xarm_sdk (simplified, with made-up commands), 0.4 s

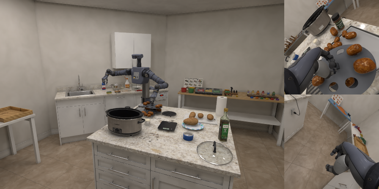R 521 -290 288, 0 -1 -100, 97 26 0, 22, tips 15 21 124, 15 73 126, 7 43 74, -10 40 66, -21 39 59. L 406 610 129, 0 0 -100, -97 -24 0, 21, tips 15 -29 124, 23 -65 125, 7 -66 126, -10 -41 57, -22 -41 51. Base. Camera 1971 1982 715, -69 -69 -22, -71 71 0
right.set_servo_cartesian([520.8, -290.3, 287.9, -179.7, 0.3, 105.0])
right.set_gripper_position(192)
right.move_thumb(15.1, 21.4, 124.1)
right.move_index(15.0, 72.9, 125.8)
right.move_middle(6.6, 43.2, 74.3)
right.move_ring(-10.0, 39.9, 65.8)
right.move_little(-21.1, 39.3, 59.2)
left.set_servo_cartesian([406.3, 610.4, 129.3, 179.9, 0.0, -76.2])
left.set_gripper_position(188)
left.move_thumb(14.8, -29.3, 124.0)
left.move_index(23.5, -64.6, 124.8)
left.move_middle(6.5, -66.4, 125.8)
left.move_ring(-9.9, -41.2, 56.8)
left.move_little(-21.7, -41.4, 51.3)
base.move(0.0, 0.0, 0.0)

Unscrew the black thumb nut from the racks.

right.set_servo_cartesian([520.3, -290.7, 288.1, -179.8, 0.3, 105.0])
right.set_gripper_position(194)
right.move_thumb(15.1, 21.5, 124.1)
right.move_index(14.9, 72.7, 125.8)
right.move_middle(6.6, 43.3, 74.5)
right.move_ring(-10.0, 39.8, 65.7)
right.move_little(-21.6, 39.2, 58.7)
left.set_servo_cartesian([407.3, 610.3, 130.2, 180.1, -0.1, -36.0])
left.set_gripper_position(64)
left.move_thumb(15.1, -31.0, 123.6)
left.move_index(23.5, -64.1, 124.9)
left.move_middle(6.7, -64.9, 125.3)
left.move_ring(-10.1, -41.5, 56.5)
left.move_little(-21.5, -41.6, 51.0)
base.move(-0.1, 0.0, 0.0)
